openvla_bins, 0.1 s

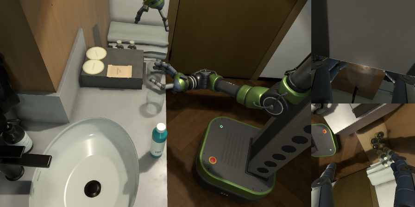R -16 -367 1074, -8 60 80, -93 -34 16, 126, tips 0 -75 146, 12 74 147, -12 74 147. L -2 -128 1001, -94 -32 -10, -20 78 -60, 67, tips 0 40 145, 12 -43 147, -12 -45 147. Camera 764, 8 -60 -80

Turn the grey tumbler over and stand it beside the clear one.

128 128 128 128 128 128 255 128 128 128 128 128 128 128 128 128 128 128 128 128 128 128 201 128 131 128 128 126 128 128 126 128
